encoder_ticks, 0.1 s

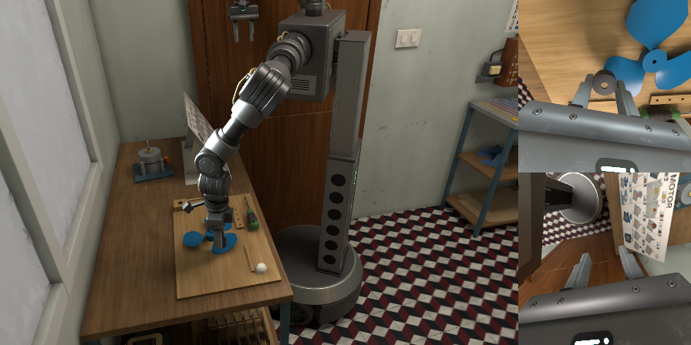R joints 152 -3 -102 110 -46 52 -87, 312 45 533, 0 0 -100, 82 58 0, 48. L joints 65 103 -118 97 -37 -1 -81, 149 683 73, 0 0 -100, 27 -96 0, 37. Torso joints 849. Base. Camera -280 1459 842, 30 -80 -52, -94 -35 -2
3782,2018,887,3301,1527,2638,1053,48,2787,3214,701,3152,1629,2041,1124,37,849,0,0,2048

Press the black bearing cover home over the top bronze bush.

3782,2019,887,3302,1528,2638,1053,48,2796,3174,759,3206,1561,1992,1202,28,849,0,0,2048
